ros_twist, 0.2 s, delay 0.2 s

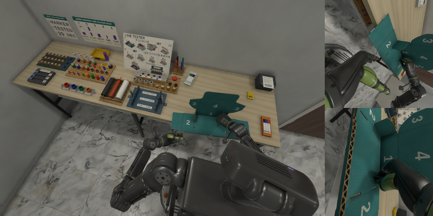R 489 -75 818, 46 -24 -85, 47 88 0, 0, tips 15 39 124, 19 50 123, 5 51 125, -12 50 122, -27 50 109. L 282 177 880, 28 -96 2, -50 -12 86, 96, tips 15 13 123, 21 -101 126, 4 -106 125, -13 -107 122, -28 -103 103. Base. Camera -34 202 1783, 47 15 -87, 27 -96 -2

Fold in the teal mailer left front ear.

right_twist: {linear: {x: 0.000, y: -0.002, z: 0.000}, angular: {x: 0.00, y: 0.00, z: 0.00}}
right_gripper: {position: 0.000}
right_thumb: {thumb_x: 0.000, thumb_y: 0.000, thumb_z: 0.000}
right_index: {index_x: 0.000, index_y: 0.000, index_z: 0.000}
right_middle: {middle_x: 0.000, middle_y: 0.000, middle_z: 0.000}
right_ring: {ring_x: 0.000, ring_y: 0.000, ring_z: 0.000}
right_little: {little_x: 0.000, little_y: 0.000, little_z: 0.000}
left_twist: {linear: {x: -0.017, y: -0.041, z: 0.003}, angular: {x: -0.33, y: 0.18, z: 0.19}}
left_gripper: {position: 0.095}
left_thumb: {thumb_x: 0.000, thumb_y: 0.000, thumb_z: 0.000}
left_index: {index_x: 0.000, index_y: 0.000, index_z: 0.000}
left_middle: {middle_x: 0.000, middle_y: 0.000, middle_z: 0.000}
left_ring: {ring_x: 0.000, ring_y: 0.000, ring_z: 0.000}
left_little: {little_x: 0.000, little_y: 0.000, little_z: 0.000}
cmd_vel: {linear: {x: 0.000, y: 0.000}, angular: {z: 0.00}}
